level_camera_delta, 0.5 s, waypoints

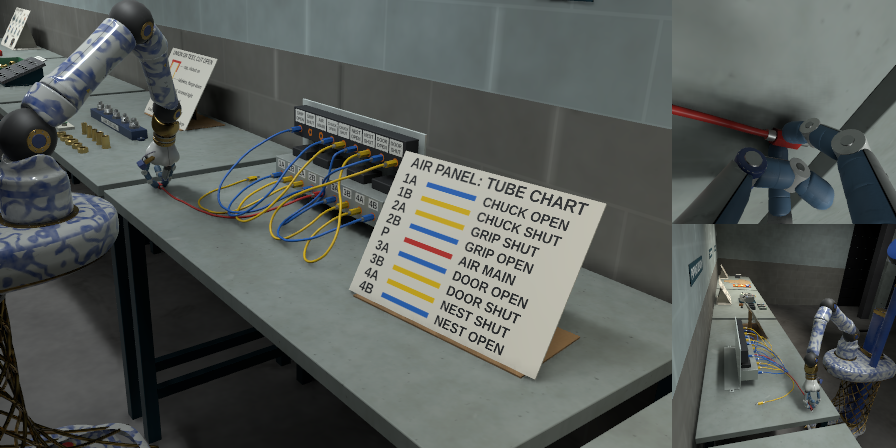R -491 595 1854, -22 93 31, -54 -37 76, 18, tips 0 28 103, 10 2 143, -12 1 144. Base. Camera 609, 1 36 93, 100 -2 0

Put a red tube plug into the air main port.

R523427457496531499486t500500499i481498489m516497492 B500500500
